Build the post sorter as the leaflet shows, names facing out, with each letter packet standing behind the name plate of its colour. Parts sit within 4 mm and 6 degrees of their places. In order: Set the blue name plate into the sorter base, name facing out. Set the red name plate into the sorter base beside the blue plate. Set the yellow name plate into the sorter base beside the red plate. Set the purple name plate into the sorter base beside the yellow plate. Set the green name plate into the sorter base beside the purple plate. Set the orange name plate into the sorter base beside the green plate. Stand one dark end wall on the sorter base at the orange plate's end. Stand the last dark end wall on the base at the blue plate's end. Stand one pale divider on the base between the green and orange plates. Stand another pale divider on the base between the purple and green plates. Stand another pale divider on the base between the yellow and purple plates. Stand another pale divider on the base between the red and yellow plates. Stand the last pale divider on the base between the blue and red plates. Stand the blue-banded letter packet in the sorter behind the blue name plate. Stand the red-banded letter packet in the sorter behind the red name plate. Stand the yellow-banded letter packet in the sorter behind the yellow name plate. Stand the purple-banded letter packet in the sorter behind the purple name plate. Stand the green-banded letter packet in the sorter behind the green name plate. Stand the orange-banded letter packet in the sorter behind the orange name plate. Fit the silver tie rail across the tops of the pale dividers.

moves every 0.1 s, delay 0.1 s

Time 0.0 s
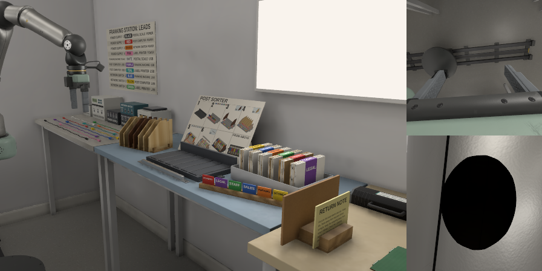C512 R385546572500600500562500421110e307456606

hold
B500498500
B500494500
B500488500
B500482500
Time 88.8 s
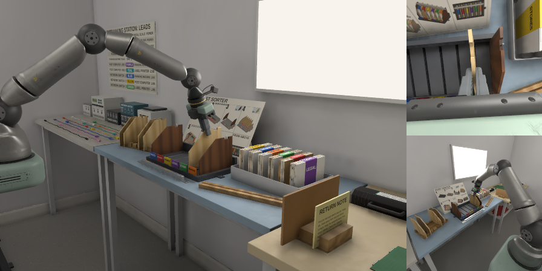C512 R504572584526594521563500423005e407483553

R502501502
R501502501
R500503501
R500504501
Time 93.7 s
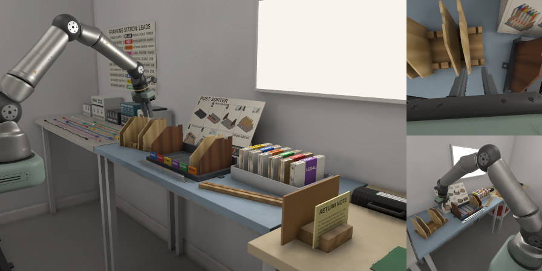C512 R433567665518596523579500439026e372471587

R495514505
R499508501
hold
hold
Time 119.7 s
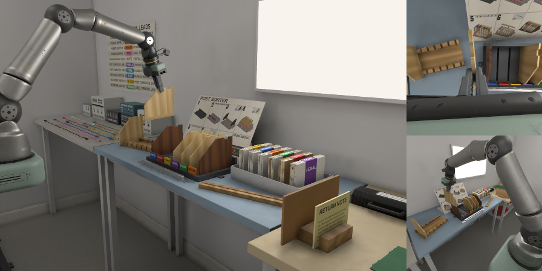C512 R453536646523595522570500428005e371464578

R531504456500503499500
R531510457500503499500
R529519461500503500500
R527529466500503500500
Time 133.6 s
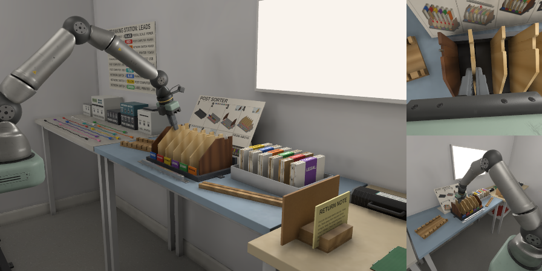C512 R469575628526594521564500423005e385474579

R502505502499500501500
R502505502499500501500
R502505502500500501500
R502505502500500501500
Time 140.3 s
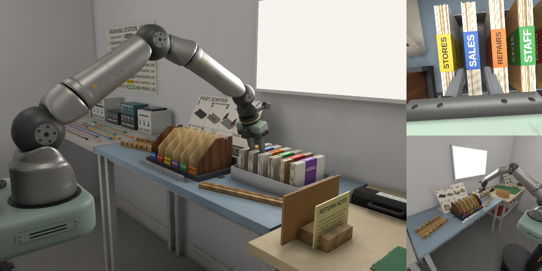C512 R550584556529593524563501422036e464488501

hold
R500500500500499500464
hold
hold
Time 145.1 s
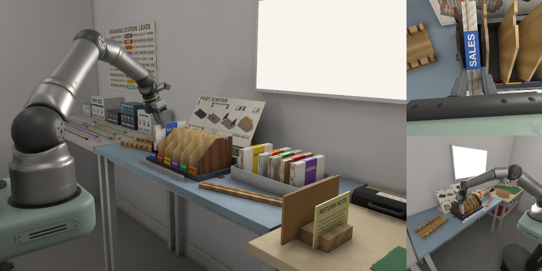C512 R455572626528593524564501423023e411489530

R502515501
R501517501
R500514500
R500511500
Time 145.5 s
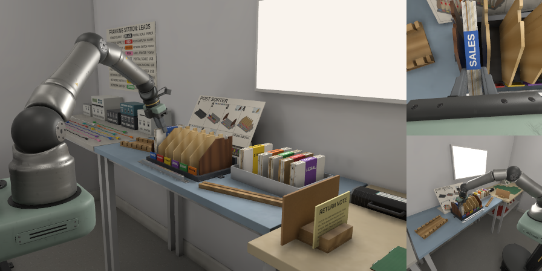C512 R456578626528593524564501423023e411491532

R500507500
hold
R500500500
R500500500
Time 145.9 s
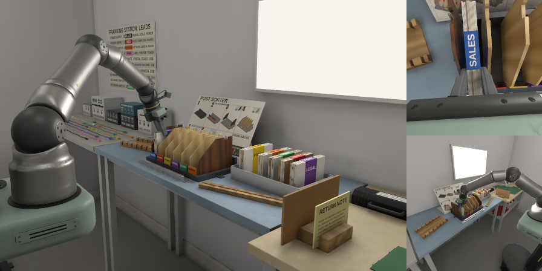C512 R456581626528593524564501423023e411493532

hold
R500500500500500500513
hold
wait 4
R500497500
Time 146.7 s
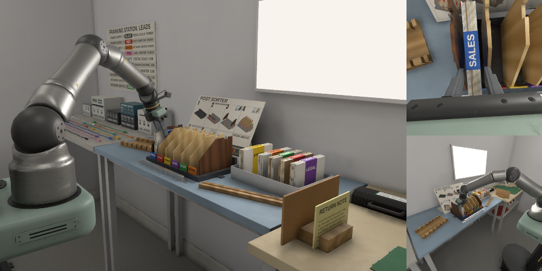C512 R456581626528593524564501423036e411493532

R500489500
R501480499
R504473496
R509472493
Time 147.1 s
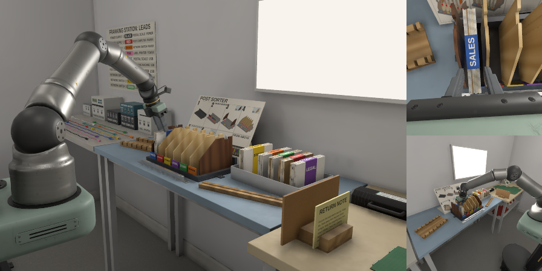C512 R456574626528593524564501423036e411491531

R518479485
R527490476
R535496470
R539499468499501500500
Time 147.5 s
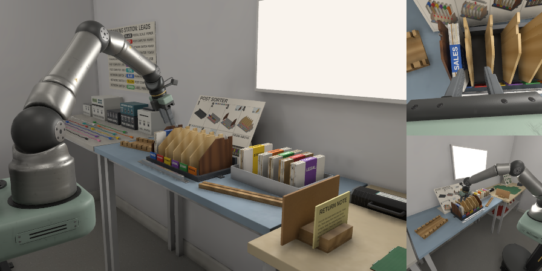C512 R466567617528593524564501423036e415483525

R540500466
R540500466500500500500
R540500466
R541501466
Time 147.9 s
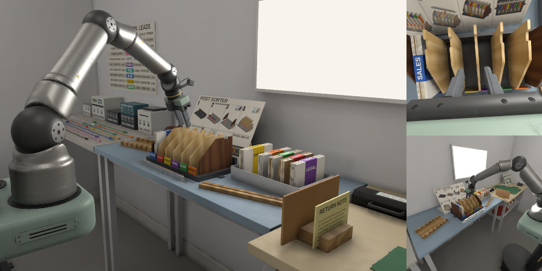C512 R484567602528593524564501423036e423477518

R540500466
R539500466
R540500466e518496486
R540500466
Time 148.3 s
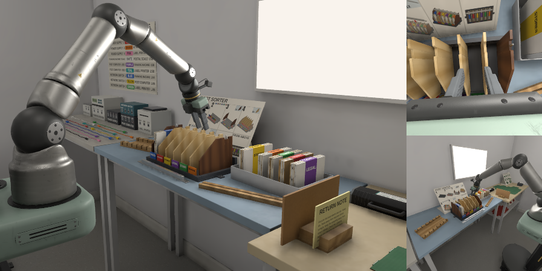C512 R502567587528593524564501423036e433473511

R540500467
R541500466
R540500466
R540500466
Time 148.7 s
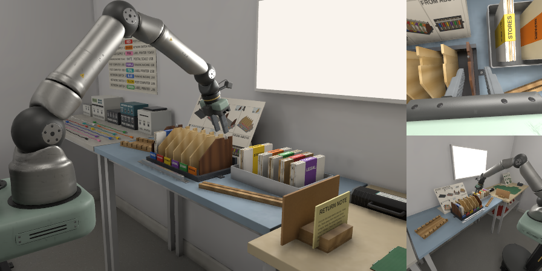C512 R520567572528593524564500423036e442472504

R540500467
R540500466
R539501466
R540500466500501499500
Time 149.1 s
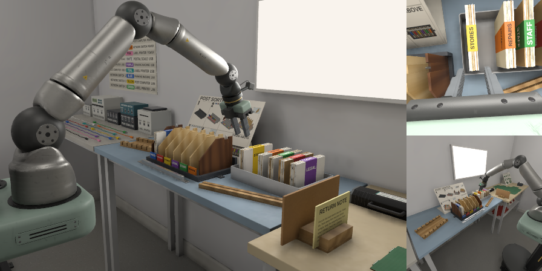C512 R538567556528593524564500423036e452474496

R540500466
R540500466
R541500466
R539501467
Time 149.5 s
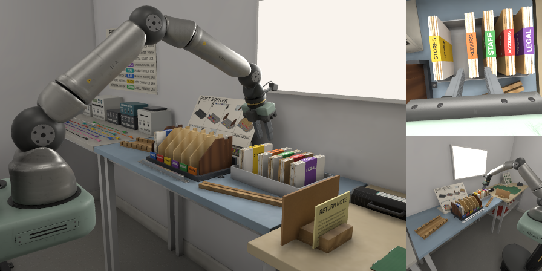C512 R556567541529593523563500422036e463478489

R534505471
R527509476
R517513486
R508515494
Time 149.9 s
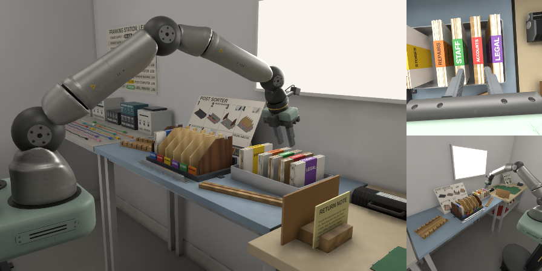C512 R570570529529593523563500422036e473485483

R503510498
hold
hold
hold
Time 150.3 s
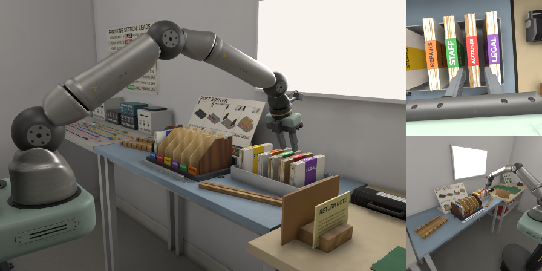C512 R571573528529593524563500422036e475488483

hold
hold
R500506501
R500513502
R501519502
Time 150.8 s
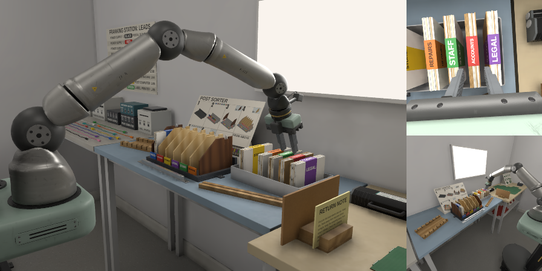C512 R571575529529593523563500422036e475488483

R502521502
R502517501
R501512501
R500507500
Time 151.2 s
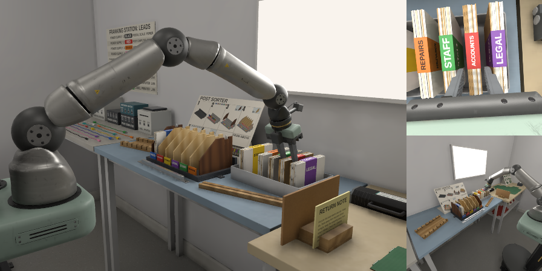C512 R572583529529593523563500422036e477492484

R500504500
hold
hold
R500500500500500500464
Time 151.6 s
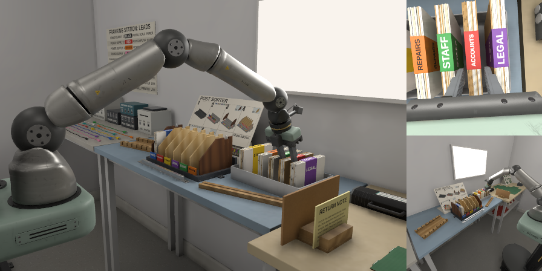C512 R572585529529593524563500422036e478493484

hold
hold
hold
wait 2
R500489500
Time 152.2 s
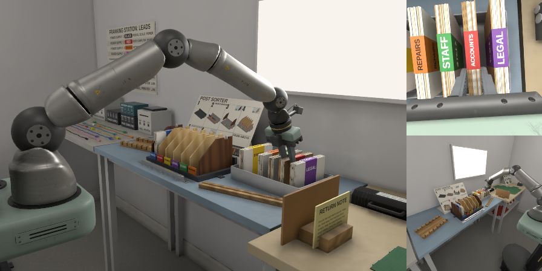C512 R572585529529593523563500422023e478493484

R500476500
R500460500
R500451500
R500445500
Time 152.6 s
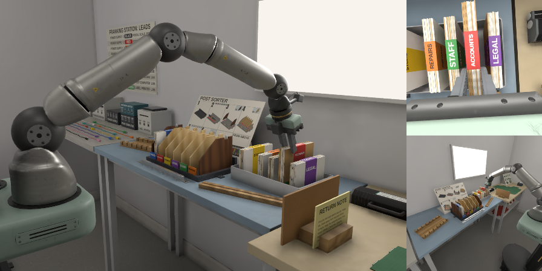C512 R572572529529593523563500422023e476489483

R499445502
R493447506
R486450511
R476459519
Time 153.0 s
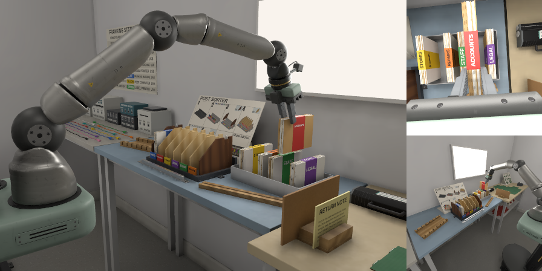C512 R569548531529593523563500422023e471482482

R467471527
R460483531
R457492533
R457498534
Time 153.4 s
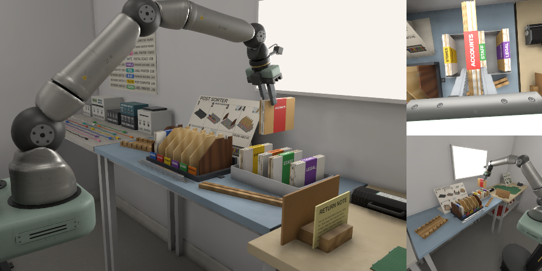C512 R554536543529593523563500422023e460473485

R457500534
R457499534
R456499534
R457499534
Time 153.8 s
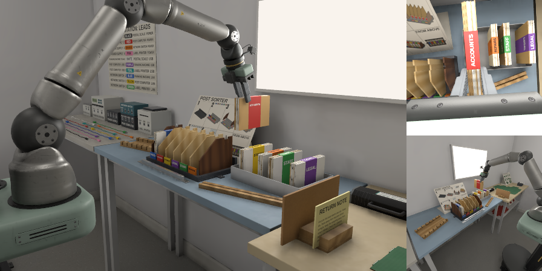C512 R534536559529593523563500422023e448467490

R457499534
R457500534
R456500534
R456499534
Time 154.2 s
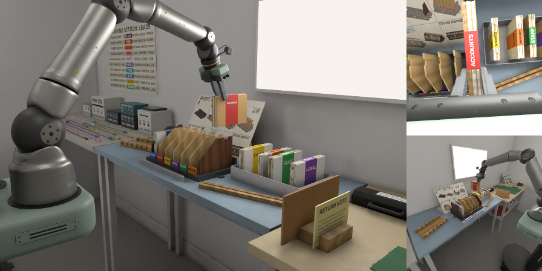C512 R515536574529593523563500422023e438464495

R457499534501499500500
R457500534
R457500534e480504518
R457499534e481506519
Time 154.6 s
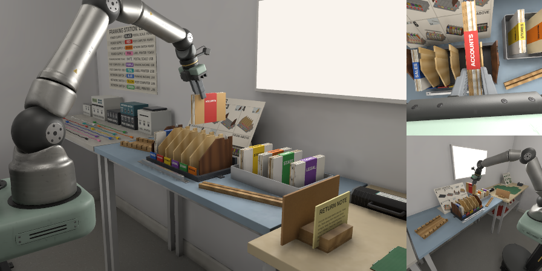C512 R495536589529593524564500423023e430464500

R456500534
R457501534
R458504534
R463515530
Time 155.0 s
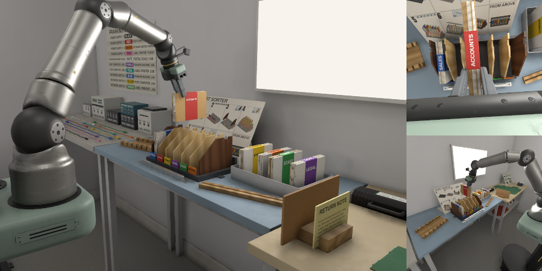C512 R476537604529593524563500423023e422468508

R470526524
R480539517
R490549510
R497552504
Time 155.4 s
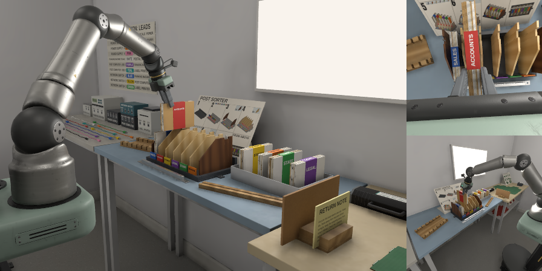C512 R464551614529593524564500423023e417474517

R500549501
R501537500
R501524500
R500511500
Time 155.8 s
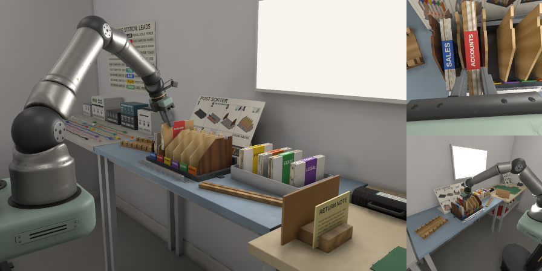C512 R464570615529593524564500423023e417480522

R500503500
hold
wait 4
R500499501
hold
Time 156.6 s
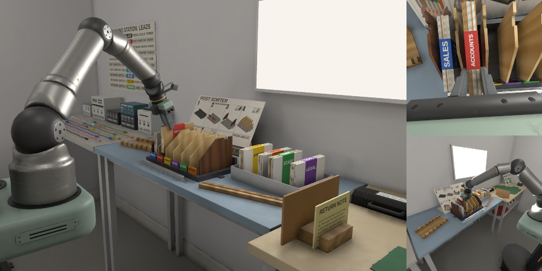C512 R464572615529593524564500423023e418481523

hold
hold
R500507500
R500515500
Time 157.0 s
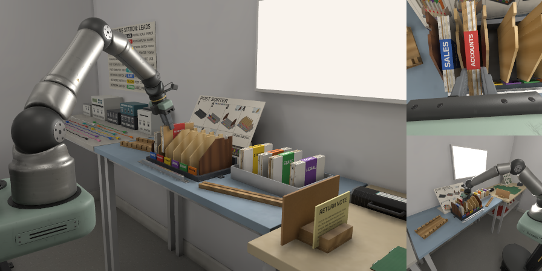C512 R464572615529593524564500423023e418481523

R500517500499500500500
R500515500
R500511500
R500507500
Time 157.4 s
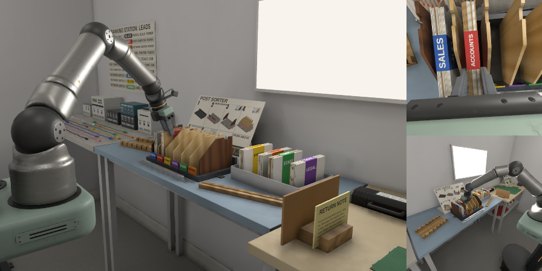C512 R464579615529593523564500423023e418484526

R500503500
hold
hold
hold
R500500500500500500513
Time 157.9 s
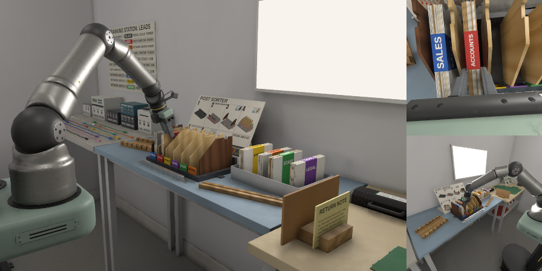C512 R464581615529593524564500423023e418485526

hold
hold
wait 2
R500499500
R500493500
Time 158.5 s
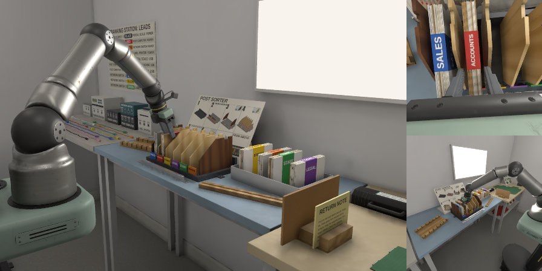C512 R464580615529593524564500423036e418485526

R500484500
R502477498
R506472496
R515474490
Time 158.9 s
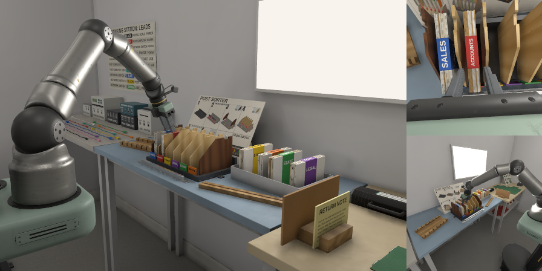C512 R465573615529593524564500423036e418482524

R527484483
R536494477
R541499473
R543500471
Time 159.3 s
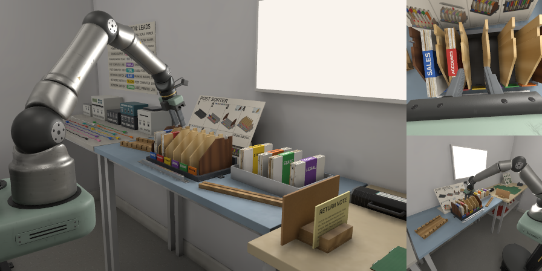C512 R478566606529593524564500423036e423477518

R544500471
R544500471
R544501471
R545500471
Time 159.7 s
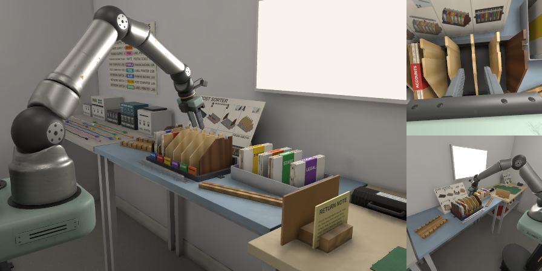C512 R498567593529593524564500423036e433475512

R545500471500501500500
R544500471
R544500471
R544500471
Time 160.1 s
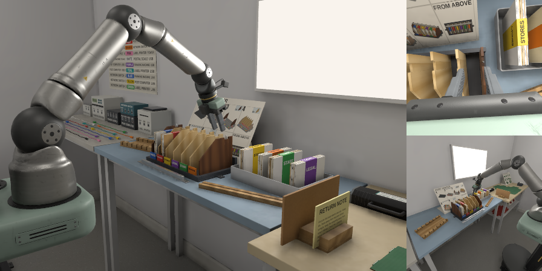C512 R518567580529593523563500422036e444475506

R544500471
R541502473
R534507477
R524512484
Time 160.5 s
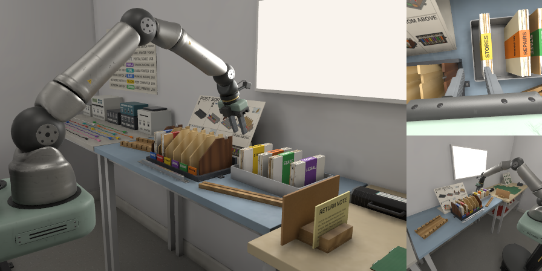C512 R536567568529593523563500422036e455478500

R513515492
R505513497
hold
hold
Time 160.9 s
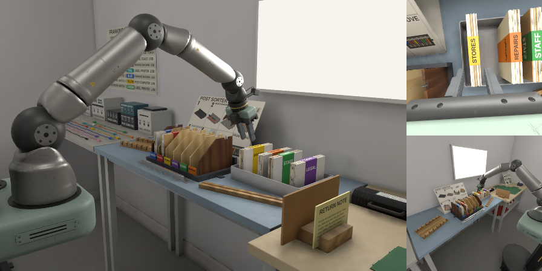C512 R542573564529593523563500422036e460482498

R500500500
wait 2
R501506500
R502513501
R502519502
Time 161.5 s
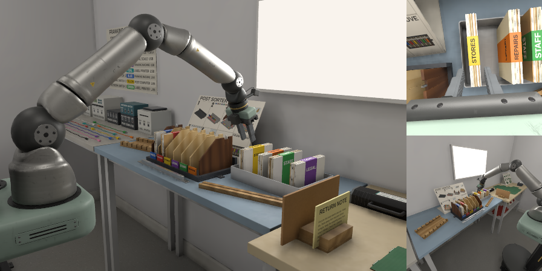C512 R542574564529593523563500422036e460482499

R502520502
R502518501
R501513500
R500507500
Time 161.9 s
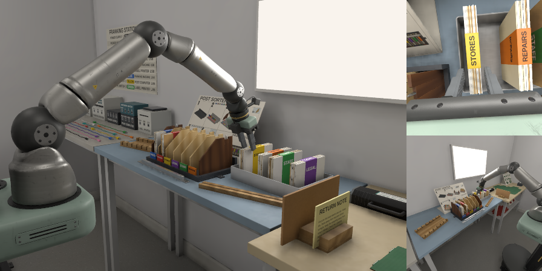C512 R543582565529593523563500422036e463487501

R500504500
hold
R500500500
R500500500500500500464
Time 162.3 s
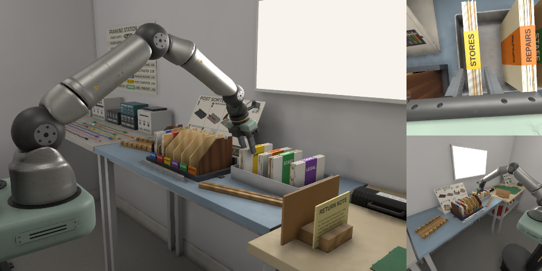C512 R543585565529593523563500422036e463488501

hold
hold
hold
hold
hold
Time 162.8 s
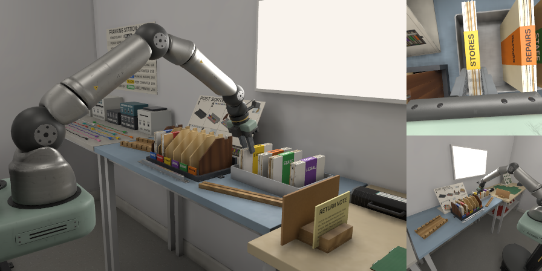C512 R543584565529593524563500422023e463488501

R500490500
R500477500
R500462500
R500453500
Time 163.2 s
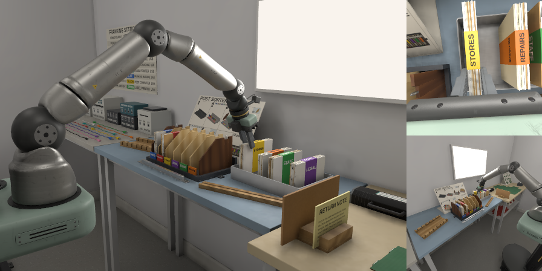C512 R543578565529593523563500422022e462486500

R500448500
R500448501
R495448504
R488450507
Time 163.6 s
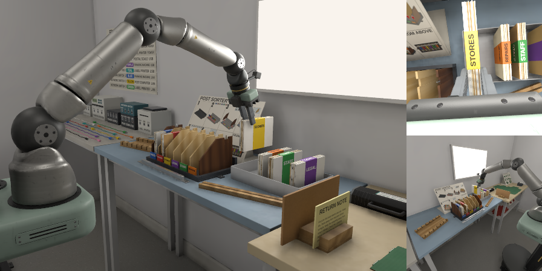C512 R542555565529593523563500422022e458478496

R477458512
R468467518
R460479523
R456489524
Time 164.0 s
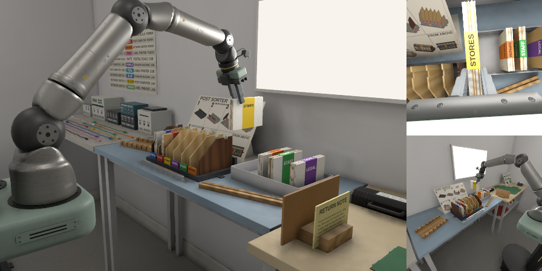C512 R531538572529593523563500422022e450472496

R454496525
R454499525
R454500525
R454499526
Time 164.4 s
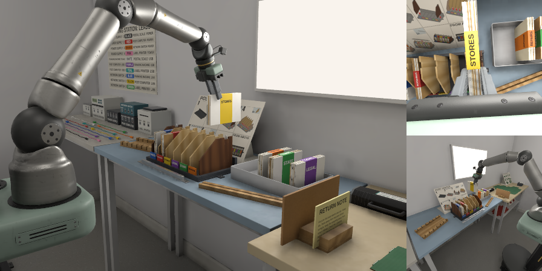C512 R510536583529593523563500422022e439467499

R454500526
R454500525
R454502525501499500500
R455507524
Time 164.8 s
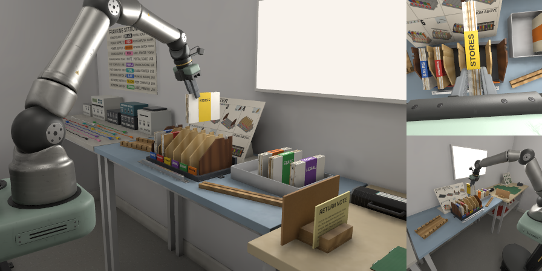C512 R489536594529593524563500422022e430466502

R462518521
R471529517
R483540511
R492548506
